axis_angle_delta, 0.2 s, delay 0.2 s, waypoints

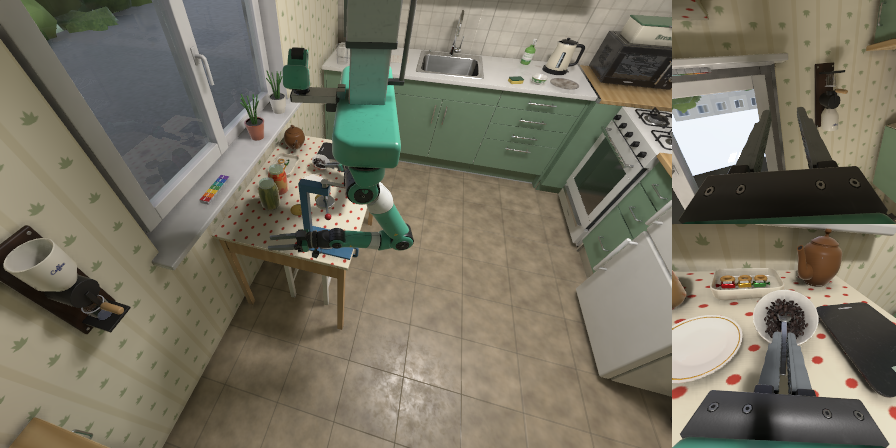R 187 -564 54, 79 -46 -41, -50 -87 0, 8. L 318 228 285, 99 8 -10, -8 100 0, 38. Base. Camera 26 906 1174, 5 -66 -75, -100 -7 0

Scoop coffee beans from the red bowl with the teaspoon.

right position: -0.2 0.0 0.1; rotation: -0.51 -0.86 -0.01 4.9; gripper: 0.0
left rotation: 0.54 0.58 0.61 0.6
base: 0.0 0.0 0.0
